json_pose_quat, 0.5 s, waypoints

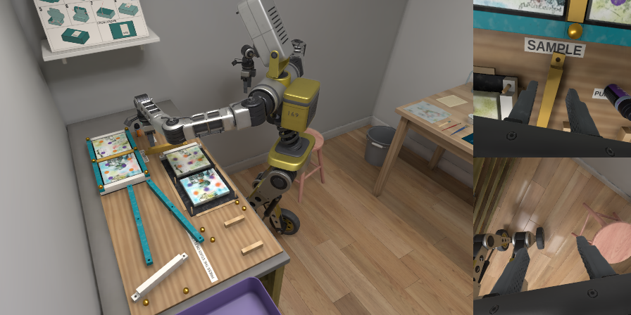R 329 -309 133, 0 0 -100, 17 -99 0, 66. L 539 291 83, 0 0 -100, 75 -66 0, 40. Base. Camera -365 1145 944, 36 -68 -63, -89 -46 -1
{"right": {"position": [0.329, -0.309, 0.133], "rotation": [0.000, 0.996, 0.086, -0.002], "gripper": 0.066}, "left": {"position": [0.539, 0.291, 0.083], "rotation": [0.001, -0.911, -0.413, 0.000], "gripper": 0.040}, "base": [0.000, 0.000, 0.000]}

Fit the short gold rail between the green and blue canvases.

{"left": {"position": [0.503, 0.248, 0.061], "rotation": [-0.003, -0.912, -0.409, -0.001]}}
